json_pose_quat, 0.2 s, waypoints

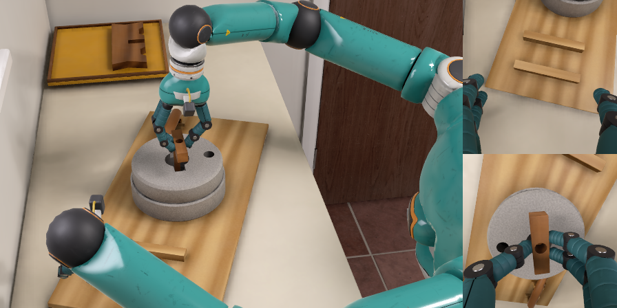R 604 -106 157, 12 3 -99, 94 32 12, 15, tips 0 -16 145, 12 16 146, -12 16 146. L 662 190 125, 6 -56 -82, -99 -11 -1, 126, tips 0 75 145, 12 -75 147, -12 -74 147. Base. Camera 394 862 878, 9 -79 -61, -99 -11 0
{"right": {"position": [0.604, -0.106, 0.157], "rotation": [0.039, 0.582, 0.811, 0.049], "gripper": 0.015, "thumb": [0.000, -0.016, 0.145], "index": [0.012, 0.016, 0.146], "middle": [-0.012, 0.016, 0.146]}, "left": {"position": [0.662, 0.190, 0.125], "rotation": [0.196, 0.710, -0.639, 0.222], "gripper": 0.126, "thumb": [0.000, 0.075, 0.145], "index": [0.012, -0.075, 0.147], "middle": [-0.012, -0.074, 0.147]}, "base": [0.000, 0.000, 0.000]}

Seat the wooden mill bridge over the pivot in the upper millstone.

{"right": {"position": [0.614, -0.127, 0.149], "rotation": [0.041, 0.573, 0.817, 0.047], "gripper": 0.001, "thumb": [0.000, -0.006, 0.142], "index": [0.012, 0.008, 0.144], "middle": [-0.012, 0.009, 0.143]}, "left": {"position": [0.662, 0.190, 0.124], "thumb": [0.000, 0.076, 0.145], "index": [0.012, -0.075, 0.146]}}
